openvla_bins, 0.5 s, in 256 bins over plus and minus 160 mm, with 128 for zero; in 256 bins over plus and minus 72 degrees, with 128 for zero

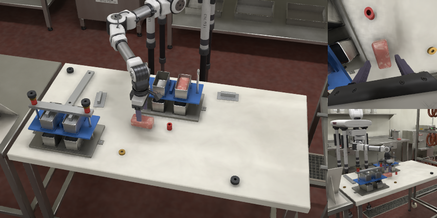R -96 16 1812, 0 72 70, -27 67 -69, 69. Base. Camera 2140, -1 -72 -69

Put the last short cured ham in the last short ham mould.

128 138 138 128 128 128 159 128 128 128
